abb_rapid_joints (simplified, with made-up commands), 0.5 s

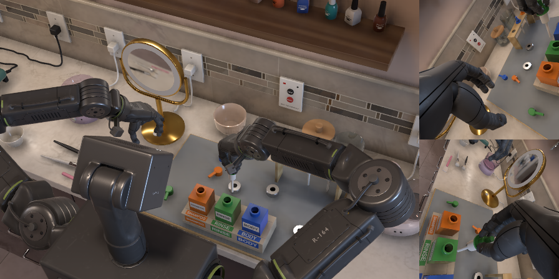R joints 121 34 -115 119 95 -37 21, 439 -2 1106, 1 0 -100, 45 89 0, 7, tips 13 27 105, 20 46 105, 6 47 106, -8 36 47, -18 35 43. L joints 134 75 -122 133 87 -58 30, 424 219 1130, 0 0 -100, -86 50 0, 44, tips 13 -11 105, 20 -67 106, 5 -67 105, -8 -34 56, -18 -33 49. Torso joints 776. Base. Camera -331 -415 2192, 57 34 -75, 46 -89 -6
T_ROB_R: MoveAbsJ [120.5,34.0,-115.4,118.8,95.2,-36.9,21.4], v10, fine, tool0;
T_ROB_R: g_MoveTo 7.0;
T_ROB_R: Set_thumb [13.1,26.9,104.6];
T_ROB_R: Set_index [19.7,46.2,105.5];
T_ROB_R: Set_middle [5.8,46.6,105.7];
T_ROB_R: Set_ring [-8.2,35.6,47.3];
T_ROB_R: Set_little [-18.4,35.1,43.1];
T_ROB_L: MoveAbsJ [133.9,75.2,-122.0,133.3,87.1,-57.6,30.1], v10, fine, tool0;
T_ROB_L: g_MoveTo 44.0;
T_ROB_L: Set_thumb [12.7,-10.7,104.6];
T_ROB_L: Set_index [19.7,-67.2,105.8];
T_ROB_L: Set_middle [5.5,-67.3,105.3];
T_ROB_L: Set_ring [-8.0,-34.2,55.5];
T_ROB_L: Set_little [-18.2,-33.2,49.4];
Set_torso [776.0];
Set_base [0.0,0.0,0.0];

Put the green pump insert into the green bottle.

T_ROB_R: MoveAbsJ [119.4,33.5,-115.7,121.3,92.5,-35.3,23.4], v50, fine, tool0;
T_ROB_R: g_MoveTo 0.0;
T_ROB_R: Set_thumb [13.1,36.3,102.2];
T_ROB_R: Set_index [19.1,42.6,104.0];
T_ROB_R: Set_middle [5.1,39.7,102.2];
T_ROB_R: Set_ring [-8.3,35.7,47.1];
T_ROB_R: Set_little [-18.1,34.6,43.6];
T_ROB_L: MoveAbsJ [133.9,75.2,-122.0,133.4,87.1,-57.6,30.1], v10, fine, tool0;
T_ROB_L: g_MoveTo 44.3;
T_ROB_L: Set_thumb [12.8,-10.2,104.5];
T_ROB_L: Set_index [19.7,-67.1,105.9];
T_ROB_L: Set_ring [-8.0,-34.2,55.6];
T_ROB_L: Set_little [-18.1,-33.2,49.5];
Set_base [0.0,-0.1,0.0];
